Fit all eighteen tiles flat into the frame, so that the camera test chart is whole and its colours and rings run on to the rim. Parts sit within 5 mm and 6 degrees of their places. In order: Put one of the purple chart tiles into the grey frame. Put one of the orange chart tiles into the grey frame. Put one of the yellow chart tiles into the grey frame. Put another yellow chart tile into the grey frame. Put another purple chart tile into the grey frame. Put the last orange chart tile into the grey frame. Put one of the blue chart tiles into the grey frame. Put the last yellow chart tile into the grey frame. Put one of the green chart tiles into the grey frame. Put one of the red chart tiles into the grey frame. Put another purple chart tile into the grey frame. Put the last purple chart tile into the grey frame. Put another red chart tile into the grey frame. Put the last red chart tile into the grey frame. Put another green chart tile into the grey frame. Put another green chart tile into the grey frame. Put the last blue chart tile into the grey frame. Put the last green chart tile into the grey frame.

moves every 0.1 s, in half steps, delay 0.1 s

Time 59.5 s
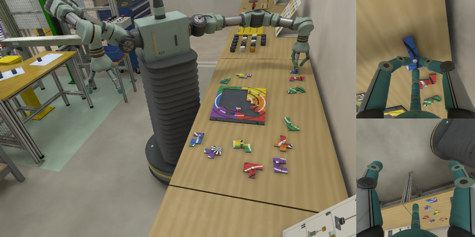C536 R405623487500600500594500534142t500418647i571541647m429541647e359542536 L668675599500600500599500484023t500519646i517491647m483491646e606607632

L496496502
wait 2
L496510502
L494524501t500497500i496502500m503501500
L494534501t500496500m504502500
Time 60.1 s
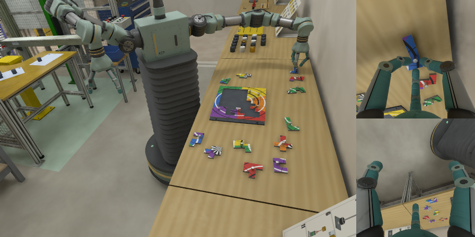C536 R405623487500600500594500534142t500418647i571541647m429541647e359542536 L668677599500600500599500484022t500519646i516491647m484491646e606608632

L496530500500502500500t500496500i495502500
L498518501t500496500i495503500m504502500
Lt500496500i495503500m504502500
L498500501500500500500t500496500i495503500m504502500
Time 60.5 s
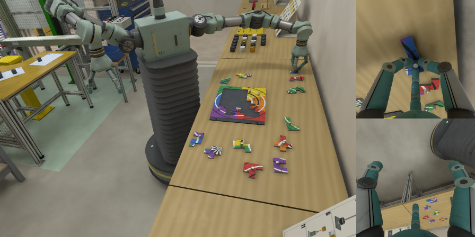C536 R405623487500600500594500534142t500418647i571541647m429541647e359542536 L668682599500600500599500483011t500513646i511494647m488493647e606609631

Lt500500501i499501499m504503500
Lt500498499i495503497m504502498
L496496502t500493496i490506494m508505495
L498486501t500490494i487507492m511506492
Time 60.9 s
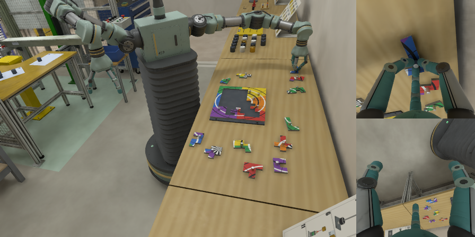C536 R405623487500600500594500534142t500418647i571541647m429541647e359542536 L668682599500600500599500483008t500513647i510494647m490494647e606609631

L494470501500502500500t500493496i490506494m508505495
L480450492500512500500
L460438482500526500500i491506495
L431442465500546500500
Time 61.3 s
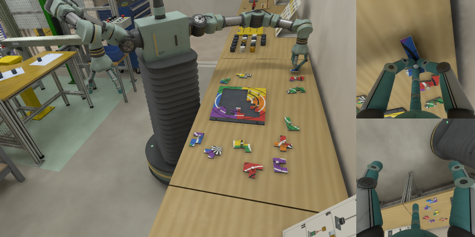C536 R405622487500600500594500534142t500418647i571541647m429541647e359542536 L665676598500600500597500478007t500512646i509495646m490495646e606606634

L402454450500566500500
L377470436498582501500
L362480430498594501500
L356486426498598501500t500491496i489507493m510505494
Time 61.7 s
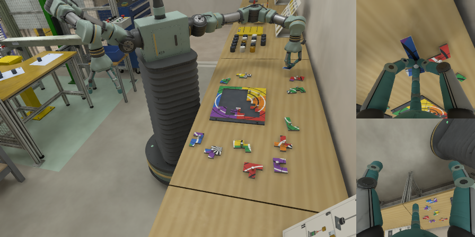C536 R405623487500600500594500534142t500418647i571541647m429541647e359542536 L647670588500600500579500439007t500512646i509495646m490495646e603601642

L354488425500600500500t500490495i488508492m512506493
L353490423501602502500i487508492
L353490423501602502500t500490495
L353492423499602503500
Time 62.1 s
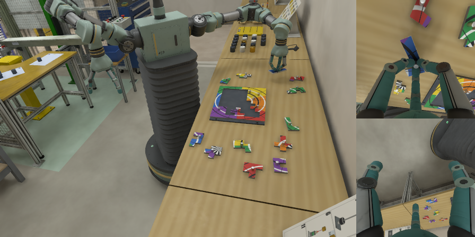C536 R405623487500600500594500534142t500418647i571541647m429541647e359542536 L626668577501600500538500408007t500512646i509495646m490494646e603600643

L354494425499600503500
L354496425499600503500t500491495i489507493m511506494
L355498424500600500500t500492496i490507494m509505495e519542412
L355500424500600500500t500493497i492506495m508504496e516544398
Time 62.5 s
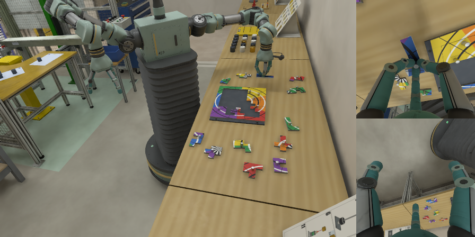C536 R405623487500600500594500534142t500418647i571541647m429541647e359542536 L598668562500600500473500404007t500512646i509495646m490494646e606607632

L355500424500600500500e512540380
L354502425501600502500
L355504424501600502500
L355506424498600501500
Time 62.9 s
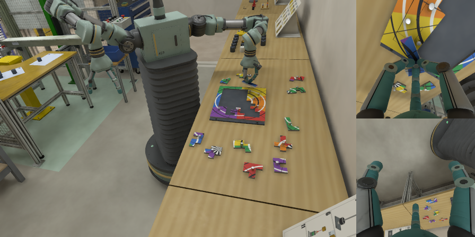C536 R405623487500600500594500534142t500418647i571541647m429541647e359542536 L577668550500600500429500430007t500512646i509495646m490494646e607612617

L356506426498598501500
L362506430498594501500
L372506436500588500500
L396506449500572500500
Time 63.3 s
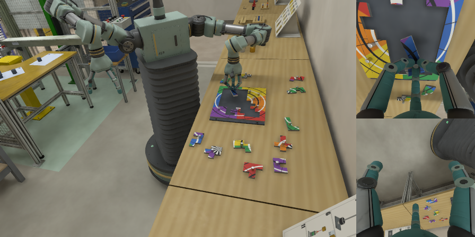C536 R405623487500600500594500534142t500418647i571541647m429541647e359542536 L553670538500600500402500480007t500512646i509495646m490494646e604617590

L423508462500552500500
L455524477498532501500
L477540489499516503500
L490538498
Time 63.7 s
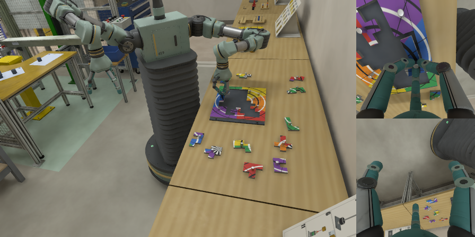C536 R405623487500600500594500534142t500418647i571541647m429541647e359542537 L541673531501600500401501510007t500512646i509495646m490494646e597618573

L496522502501502502500
hold
hold
hold
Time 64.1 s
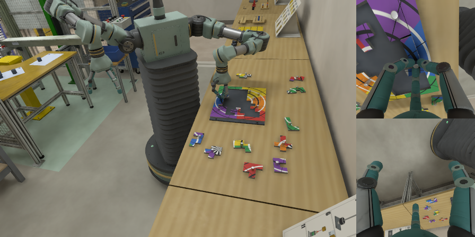C536 R405623487500600500594500534142t500418647i571541647m429541647e359542537 L540677531500600500401500512007t500512646i509495646m490494646e596621572

L501496502
hold
L504496503
hold
L504498503
hold
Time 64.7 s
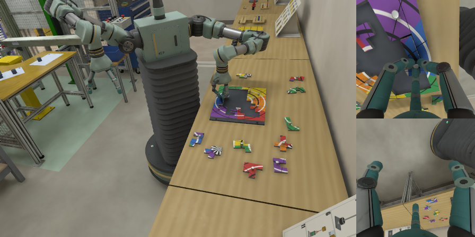C536 R405623487500600500594500534142t500418647i571541647m429541647e359542537 L540677531500600500401500512007t500512646i509495646m490494646e596621573

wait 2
L503500501
L503504501t500492496i492506496m507505496
L503510501
L501514502
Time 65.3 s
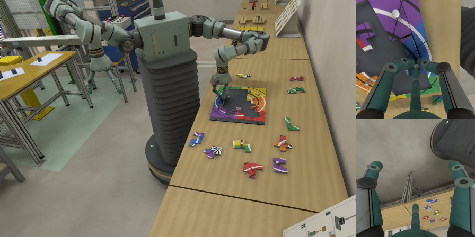C536 R405623487500600500594500534142t500418647i571541647m429541647e359542536 L541678531500600500401500512007t500512646i509495647m490494646e596621573

L498512501
L496508500t500494497i494505496m506504497
L496504500t500498499i498502499m502501499
L496502502t500501500i501500500m499500500
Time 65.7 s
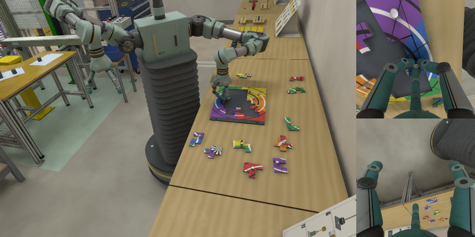C536 R405623487500600500594500534142t500418647i571541647m429541647e359542536 L540680530500600500401500512008t500513646i509495647m490494646e596622573

Lt500502500i502499500m498499500
L499496503t500503500i503498500m497498500
L499480503t500504500i504498500m496498500
L502462504t500504500i506497500m496497500
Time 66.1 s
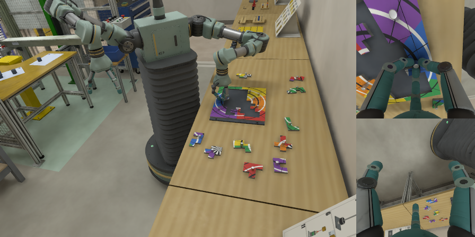C536 R405623487500600500594500534142t500418647i571541647m429541647e359542537 L540680530500600500401500512013t500516646i512493647m487493646e596623573

L516452510499494498500
L534452519499484498500i503498500
L559462538500470500500
L579472555500458500500
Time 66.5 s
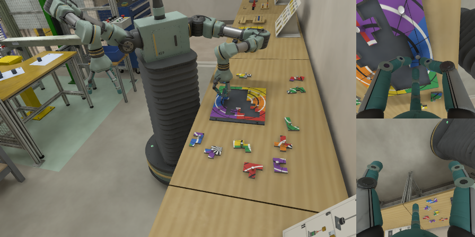C536 R405623487500600500594500534142t500418647i571541647m429541647e359542537 L543673532500600500400500507022t500519646i517491647m484491646e598618574

L595480574500448500500
L601484586500442500500
L602486597500438500500
L596490604500436500500
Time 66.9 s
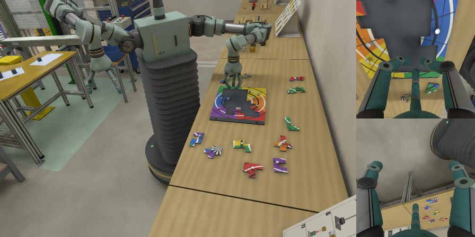C536 R405623487500600500594500534142t500418647i571541647m429541647e359542537 L561669546500600500404500473022t500519646i517490647m484491646e606614600

L591494611500436500500
L582498616500438500500
L577500623500438500500
L568504629502438499500
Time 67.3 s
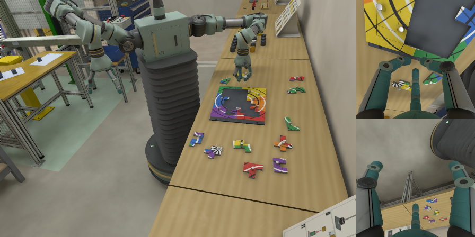C536 R405623487500600500594500534142t500418647i571541647m429541647e359542536 L574669562500600500418499443022t500519646i517490647m484491646e607610621

L563506636502436499500
L556510640500438500500
L546510633500444500500
L535510621500452500500
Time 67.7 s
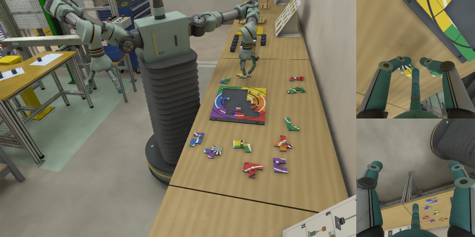C536 R405623487500600500594500534142t500418647i571541647m429541647e359542536 L586671588500600500447500415022t500519646i517490647m484491646e597595655

L523518591500464500500
L513526563500476500500
L507522532
L503510514502494499500
